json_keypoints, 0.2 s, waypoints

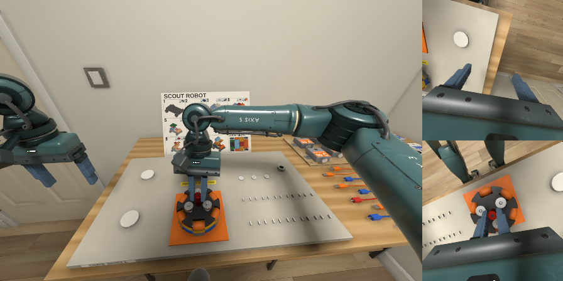R 360 12 102, -28 5 -96, 15 99 0, 18. L 385 323 158, 0 0 -100, -1 100 0, 90. Base. Head -4 32. Camera 119 -6 426, 84 -6 -53, -7 -100 0
{"right": {"points": [393.6, 6.4, 216.8, 357.1, -6.4, 101.6, 362.9, 30.8, 101.8]}, "left": {"points": [384.3, 322.9, 278.0, 384.1, 378.1, 158.1, 385.5, 268.1, 157.9]}, "base": [0.0, 0.0, 0.000], "head": [-0.069, 0.561]}

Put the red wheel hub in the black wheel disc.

{"right": {"points": [393.7, 5.5, 213.9, 357.6, -3.9, 98.8, 362.3, 26.2, 98.9]}, "left": {"points": [384.6, 322.9, 277.8, 384.4, 378.1, 157.9, 385.7, 268.1, 157.8]}, "base": [0.1, -0.1, 0.000], "head": [-0.067, 0.564]}
